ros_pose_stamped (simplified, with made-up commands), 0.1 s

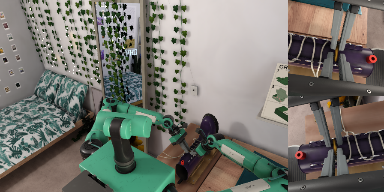R 555 -13 922, 0 64 -77, 100 0 0, 6. L 554 23 921, 0 -64 -77, -100 0 0, 13. Base. Camera -308 -469 1903, 63 58 -51, 63 -77 -10
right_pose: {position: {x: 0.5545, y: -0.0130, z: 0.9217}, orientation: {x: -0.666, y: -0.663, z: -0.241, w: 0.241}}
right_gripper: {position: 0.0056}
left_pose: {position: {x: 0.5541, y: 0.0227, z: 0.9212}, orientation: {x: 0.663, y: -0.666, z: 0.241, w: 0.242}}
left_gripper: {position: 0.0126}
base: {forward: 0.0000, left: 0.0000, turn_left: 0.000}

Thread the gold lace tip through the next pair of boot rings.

right_pose: {position: {x: 0.5537, y: -0.0127, z: 0.9220}, orientation: {x: -0.668, y: -0.665, z: -0.234, w: 0.237}}
right_gripper: {position: 0.0000}
left_pose: {position: {x: 0.5541, y: 0.0229, z: 0.9222}, orientation: {x: 0.661, y: -0.665, z: 0.247, w: 0.243}}
left_gripper: {position: 0.0206}
base: {forward: 0.0001, left: 0.0001, turn_left: 0.000}
